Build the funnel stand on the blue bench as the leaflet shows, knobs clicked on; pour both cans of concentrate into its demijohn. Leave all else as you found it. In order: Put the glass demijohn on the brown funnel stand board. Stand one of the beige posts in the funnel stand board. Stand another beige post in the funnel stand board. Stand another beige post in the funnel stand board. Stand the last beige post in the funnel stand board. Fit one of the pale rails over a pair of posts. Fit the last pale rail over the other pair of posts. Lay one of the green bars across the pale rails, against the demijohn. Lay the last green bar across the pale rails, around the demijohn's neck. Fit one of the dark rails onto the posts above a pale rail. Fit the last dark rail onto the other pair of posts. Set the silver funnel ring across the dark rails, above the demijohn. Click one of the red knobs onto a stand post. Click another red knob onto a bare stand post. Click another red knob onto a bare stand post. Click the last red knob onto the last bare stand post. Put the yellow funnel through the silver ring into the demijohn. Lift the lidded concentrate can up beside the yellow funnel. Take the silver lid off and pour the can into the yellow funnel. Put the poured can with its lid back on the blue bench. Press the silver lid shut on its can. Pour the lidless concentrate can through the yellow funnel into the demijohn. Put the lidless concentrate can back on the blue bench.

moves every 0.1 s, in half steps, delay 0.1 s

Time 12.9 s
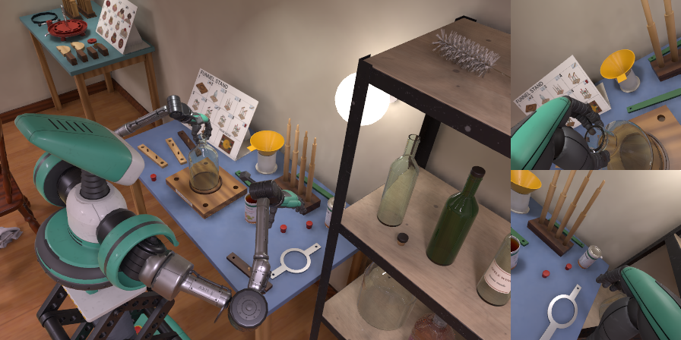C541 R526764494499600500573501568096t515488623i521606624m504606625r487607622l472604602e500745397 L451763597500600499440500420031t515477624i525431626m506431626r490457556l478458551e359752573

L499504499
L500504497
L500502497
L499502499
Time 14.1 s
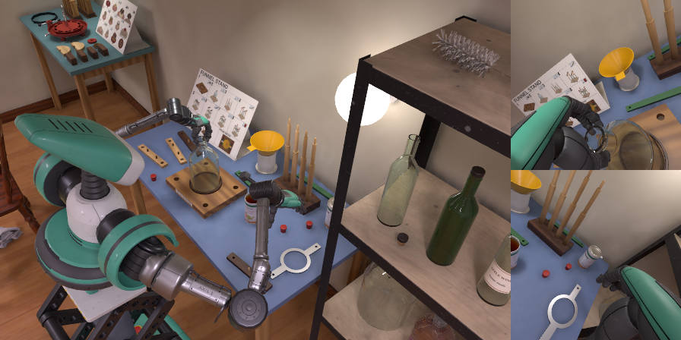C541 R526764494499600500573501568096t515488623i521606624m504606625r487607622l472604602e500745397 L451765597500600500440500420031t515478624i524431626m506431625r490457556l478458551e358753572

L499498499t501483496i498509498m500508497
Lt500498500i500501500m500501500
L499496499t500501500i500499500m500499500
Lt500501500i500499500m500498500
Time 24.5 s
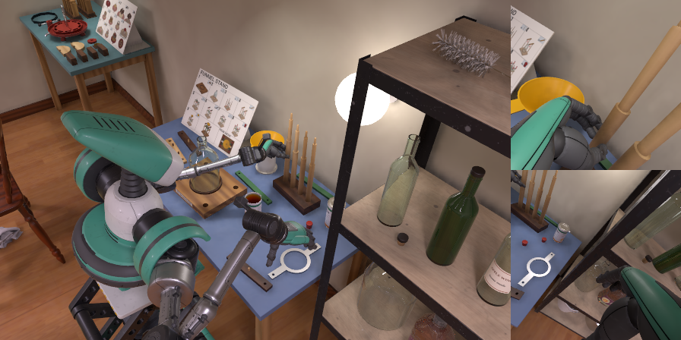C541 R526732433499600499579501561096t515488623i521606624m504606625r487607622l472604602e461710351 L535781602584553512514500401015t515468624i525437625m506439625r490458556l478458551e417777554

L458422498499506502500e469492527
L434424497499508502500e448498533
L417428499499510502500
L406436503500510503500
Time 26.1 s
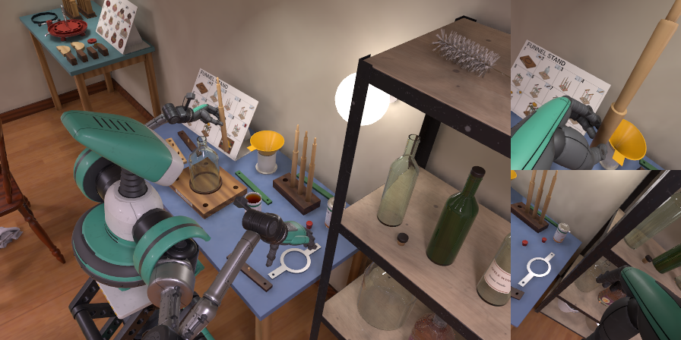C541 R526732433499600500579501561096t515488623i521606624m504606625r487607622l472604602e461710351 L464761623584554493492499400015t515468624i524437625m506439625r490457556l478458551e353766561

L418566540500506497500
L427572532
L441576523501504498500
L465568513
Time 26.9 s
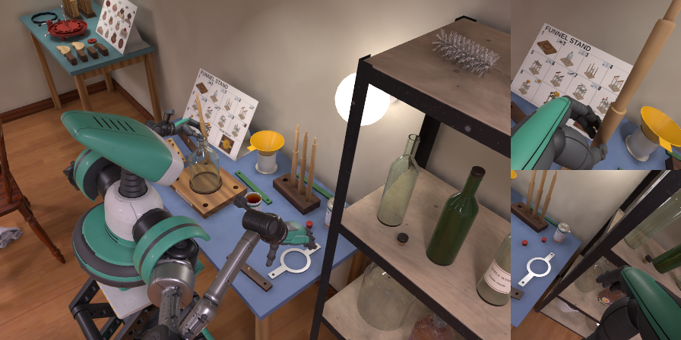C541 R526732433499600499579501561096t515488623i521606624m504606625r487607622l472604602e461710351 L447782631584553490488500401015t515468624i524437625m506439625r490457556l478458551e345770550

hold
L500498500499500504500
L500496500499500507500
L497496500500500510500
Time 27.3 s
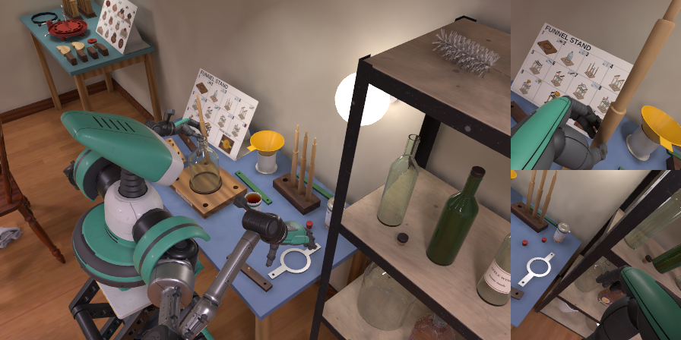C541 R526732433499600499579501561096t515488623i521606624m504606625r487607622l472604602e461710351 L447782630583555490488499401015t515468624i524437625m506439625r490457556l478458551e345770551

L497496500501500511500
L497500500500500510500
L500504500
L500506500
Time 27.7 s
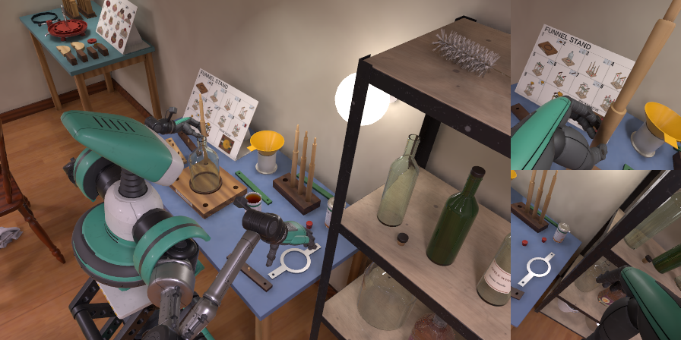C541 R526732433499600499579501561096t515488623i521606624m504606625r487607622l472604602e461710351 L447782631579560490488499401015t515468624i524437625m506439625r490457556l478458551e344768552

hold
hold
hold
hold
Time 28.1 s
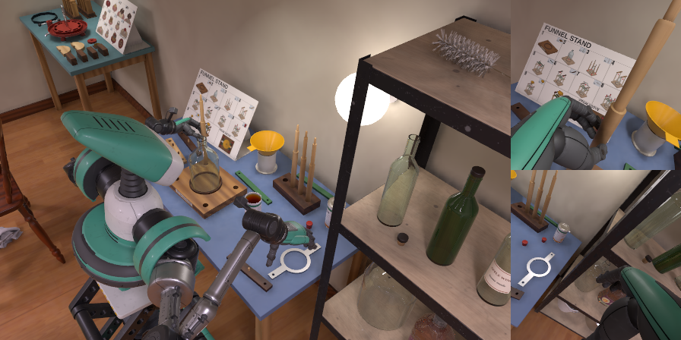C541 R526732433499600499579501561096t515488623i521606624m504606625r487607622l472604602e461710351 L447783631579560490488499401015t515468624i524437625m506439625r490457556l478458551e344768552

L498502499
L498504499
L500506500
L500506500
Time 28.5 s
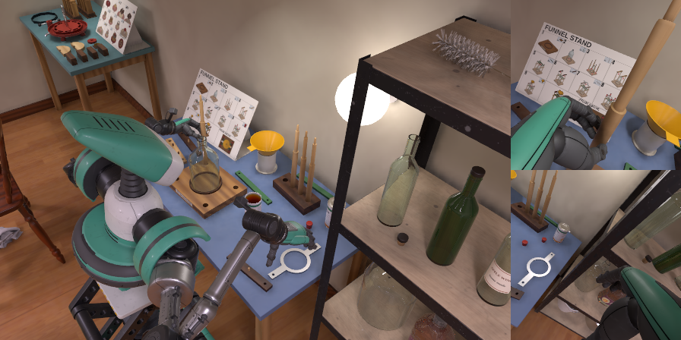C541 R526732433499600499579501561096t515488623i521606624m504606625r487607622l472604602e461710351 L447784630579560490488499401015t515468624i524437625m506439625r490457556l478458551e344768552

L500506500
L498506499
L498508499
L500500500
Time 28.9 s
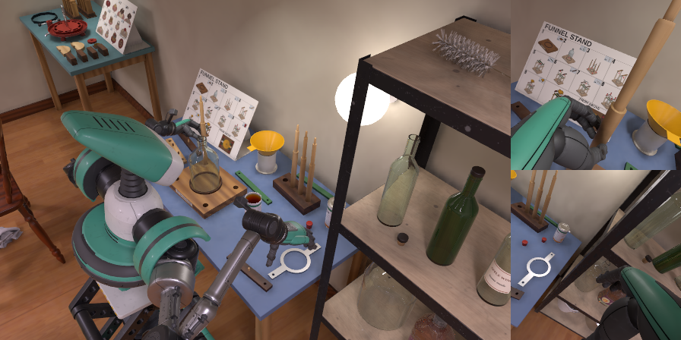C541 R526732433499600500579501561096t515488623i521606624m504606625r487607622l472604602e461710351 L446784630580560490488499401015t516468624i524437625m506439625r490457556l478458551e344769552

hold
hold
hold
hold
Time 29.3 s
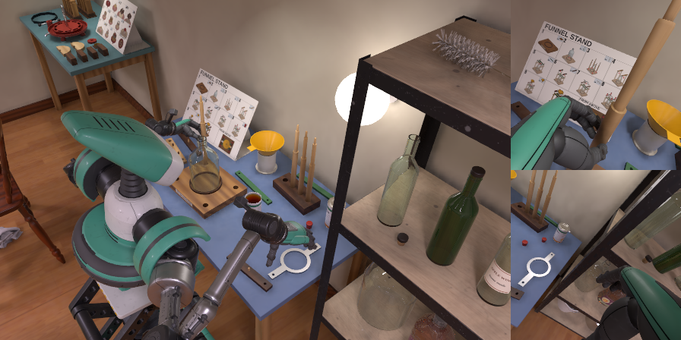C541 R526732433499600499579501561096t515488623i521606624m504606625r487607622l472604602e461710351 L447784631580560490488499401015t515468624i524437625m506439625r490457556l478458551e345769552

hold
Lt501481494i498513496m500508497
L500502500
L500506500503500500500
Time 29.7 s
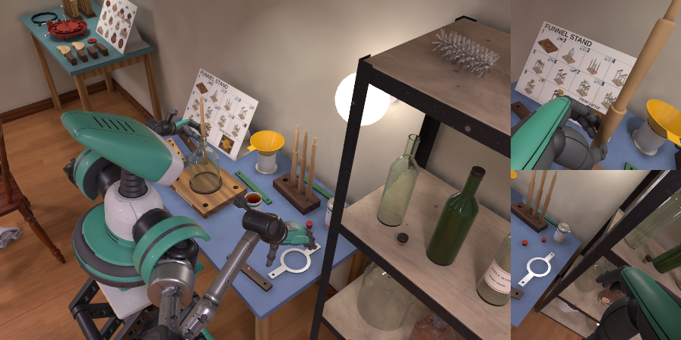C541 R526732433499600499579501561096t515488623i521606624m504606625r487607622l472604602e461710351 L447784630580560490488499401015t515468624i524437625m506439625r490457556l478458551e345769552

L500510500
L500514497
L498516499
L500500503
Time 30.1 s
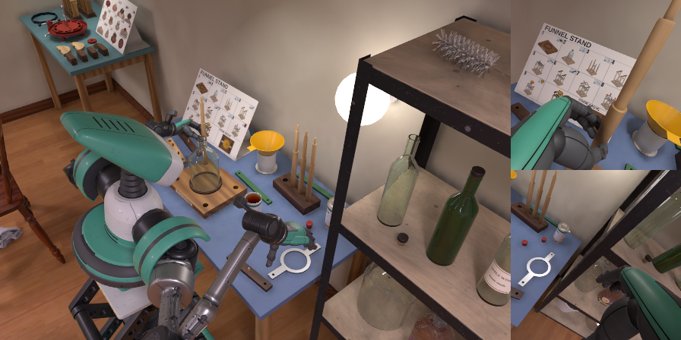C541 R526732433499600500579501561096t515488623i521606624m504606625r487607622l472604602e461710351 L447785630580559491488501401015t517468624i524437625m506439625r490457556l478458551e345769551

L500498503
hold
hold
hold
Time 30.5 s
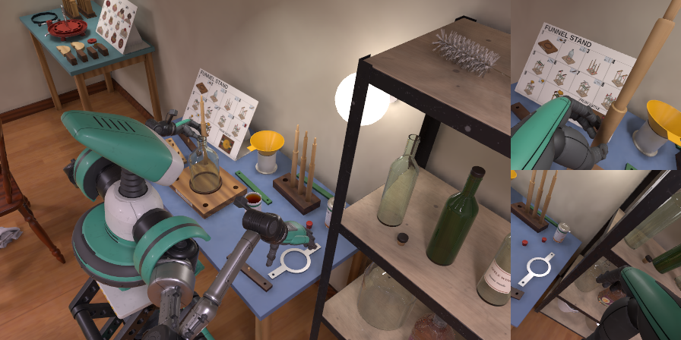C541 R526732434499600499579501561096t515488623i521606624m504606625r487607622l472604602e461710351 L447785631580560491488500401015t516468624i524437626m506439625r490457556l478458551e345769551

L500500500t499481493m500507497
L500502500
L500506500
L500510500501500498500
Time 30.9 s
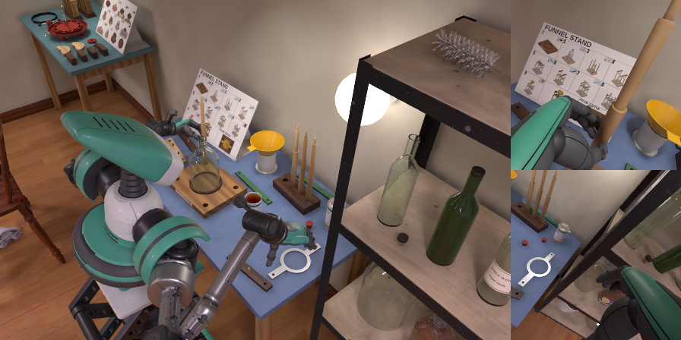C541 R526732433499600499579501561096t515488623i521606624m504606625r487607622l472604602e461710351 L447785630580560491488500401015t516468624i524437626m506439625r490457556l478458551e345769551

L498512499
L500500500
hold
L502500504
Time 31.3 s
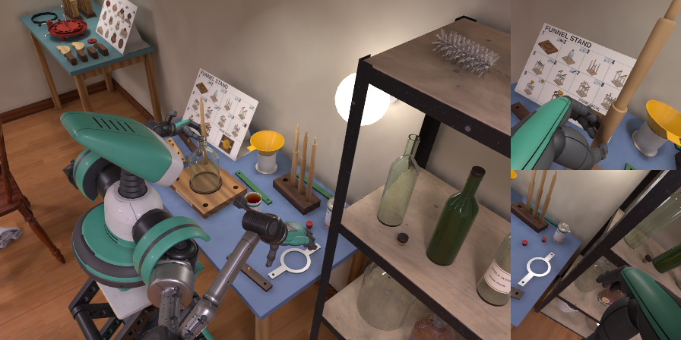C541 R526732433499600500579501561096t515488623i521606624m504606625r487607622l472604602e461710351 L447785630580559491488500401015t516467624i524437626m506439625r490457556l478458551e345769551

hold
hold
hold
hold
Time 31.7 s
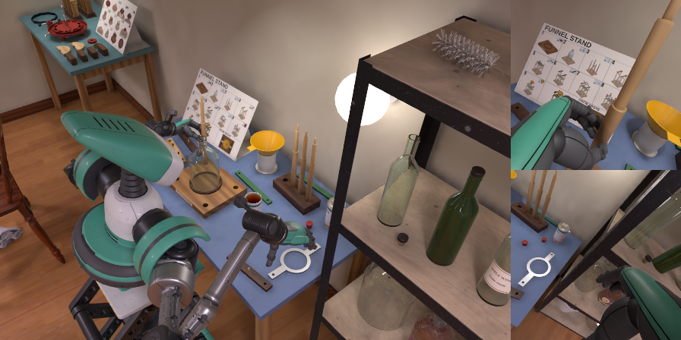C541 R526732433499600500579501561096t515488623i521606624m504606625r487607622l472604602e461710351 L447785631580559491488500401015t516467624i524437626m506439625r490457556l478458551e345769551

L500504500503500500500
L501506498
L500510497
L500514497501500498500t498482494i498514495
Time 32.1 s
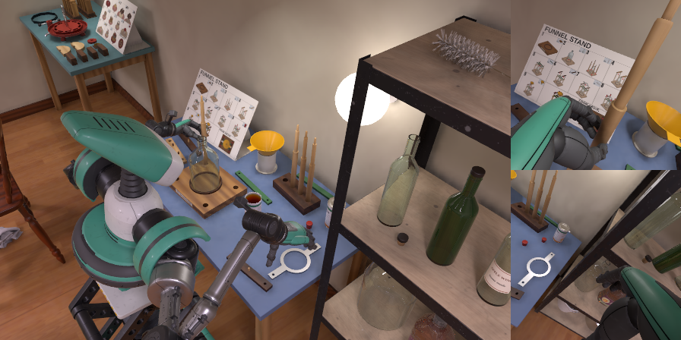C541 R526732433499600500579501561096t515488623i521606624m504606625r487607622l472604602e461710351 L447785630580559492488502401015t516467624i524437626m506439625r490457556l478458551e345770551

L498518499
L500500503
hold
hold
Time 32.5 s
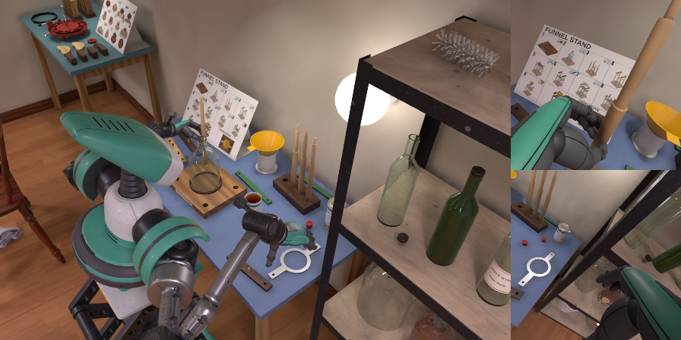C541 R526732433499600499579501561096t515488623i521606624m504606625r487607622l472604602e461710351 L447785630581559492488502401014t514468624i524437625m506439625r490457556l478458551e345770551

hold
hold
hold
L500500500t501482494m500507497
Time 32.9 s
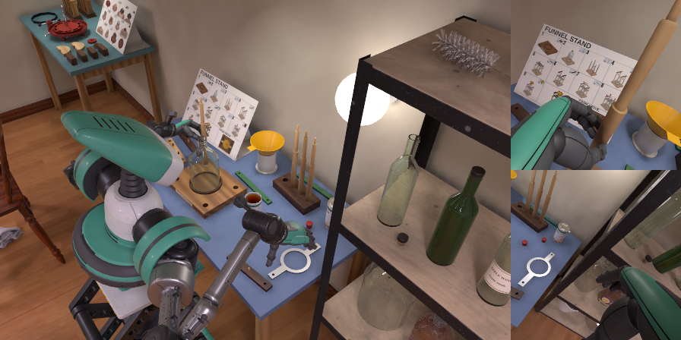C541 R526732433499600499579501561096t515488623i521606624m504606625r487607622l472604602e461710351 L447785630581559492488502401014t514468624i524437625m506439625r490457556l478458551e345770551

L500500497
L499502494
L499506494
L498510499
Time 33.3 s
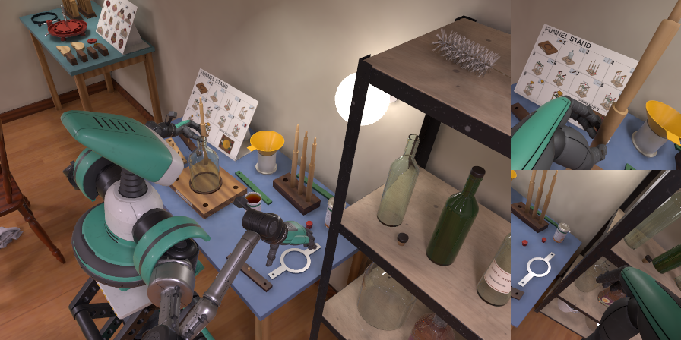C541 R526732433499600499579501561096t515488623i521606624m504606625r487607622l472604602e461710351 L447786630580559492488502401015t514468624i524438625m506439625r490457556l478458551e344770550

L500510500
L499510502t502481494
L499508502
L499506502
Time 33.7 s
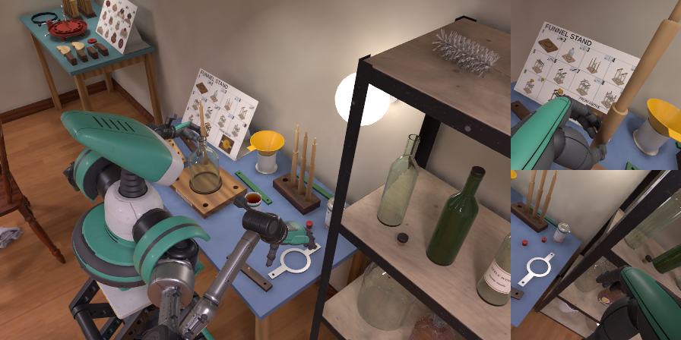C541 R526732433499600499579501561096t515488623i521606624m504606625r487607622l472604602e461710351 L446788630581559492488502401015t514468624i524438625m506439625r490457556l478458551e345771549

L500504500
hold
hold
hold
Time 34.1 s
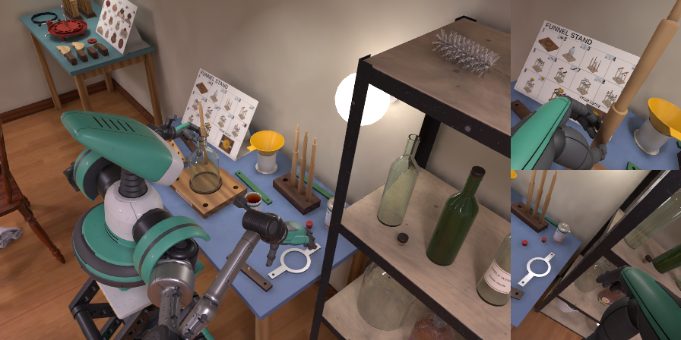C541 R526732433499600499579501561096t515488623i521606624m504606625r487607622l472604602e461710351 L446788630581559492488502401015t514468624i524438625m506439625r490457556l478458551e345771549

L500498500t502489497i498508498m500504499
L500496500t500499500i500501500m500501500
Lt500501500i500499500m500499500
Lt500501500i500499500m500498500
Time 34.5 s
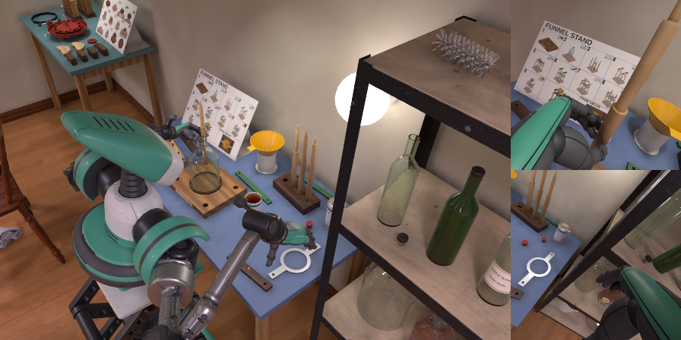C541 R526732433499600499579501561096t515488623i521606624m504606625r487607622l472604602e461710351 L446788630581559492488502401018t514470624i524436626m506438625r490457556l478458551e345771549

Lt500501500i500498500m500497500
Lt500502500i500497500m500497500
Lt500508500i500492500m500492500r500501502l500501501
Lt501508500m500492500r500502506l501502505
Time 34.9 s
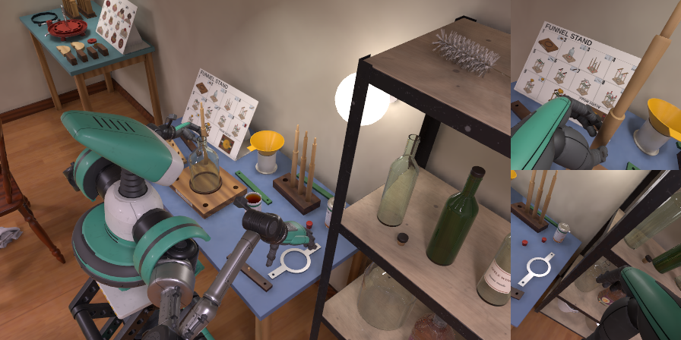C541 R526732433499600499579501561096t515488623i521606624m504606625r487607622l472604602e461710351 L446788630581559492488502401025t514473624i524432626m506433625r490457556l478459551e345771549

L500500500498500499500r500501505l500501504
L500502500r500501503l500501503
Lr500500502l501502503
Lr500500502
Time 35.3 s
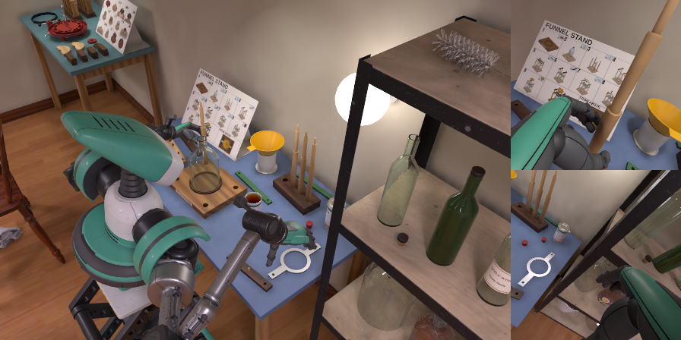C541 R526732433499600499579501561096t515488623i521606624m504606625r487607622l472604602e461710351 L446788630581558491488502401036t515478624i524427626m506428625r490459562l478462557e345771549

Lr500500502l501501502
Lr500500502l500500501
Lr500500502l500499501
Lr500500502
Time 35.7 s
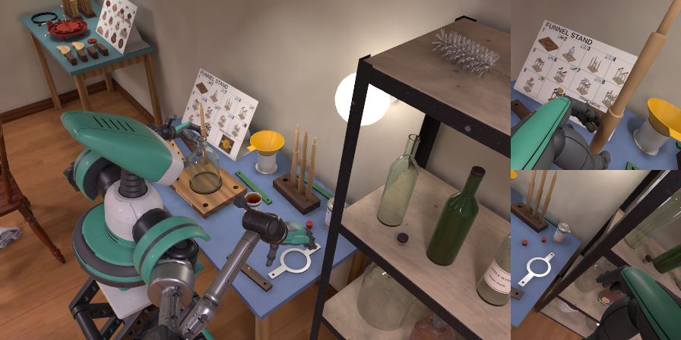C541 R526732433499600499579501561096t515488623i521606624m504606625r487607622l472604602e461710351 L446788630581558491488502401036t515479624i524427626m506428625r490459565l479461558e345771549

Ll500499501
Lr500501501
hold
hold
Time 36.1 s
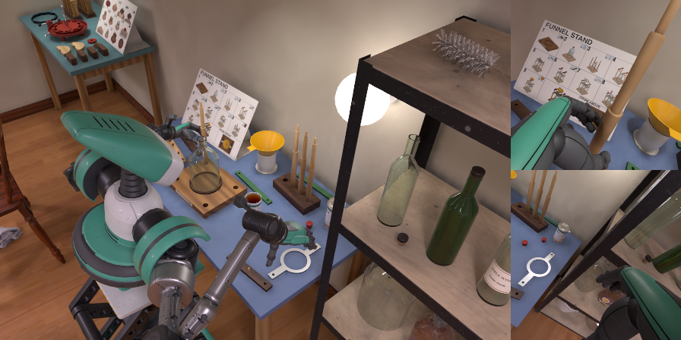C541 R526732433499600499579501561096t515488623i521606624m504606625r487607622l472604602e461710351 L446788630581558491488502401036t515479624i524427626m506428625r490460566l478461559e345771549

L480486502
L460468502
L445448495502498497500
L444434484502494494500
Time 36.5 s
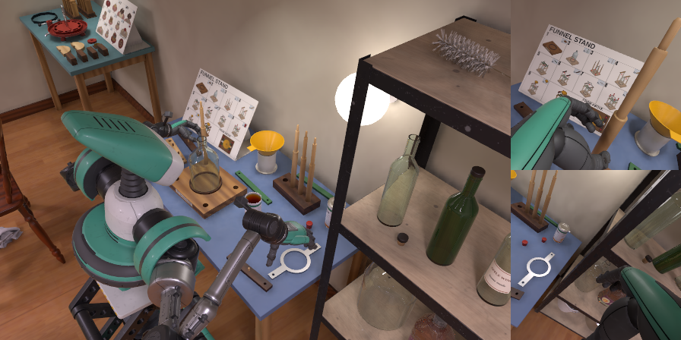C541 R526732434499600499579501561096t515488623i521606624m504606625r487607622l472604602e462710351 L440783630581558492489502401036t515479624i524427626m506428625r490460566l478461559e341770547

L463420463503490492500
L488410447505488491500
L519410434503488490500
L544418431503488490500t500501500m500499500
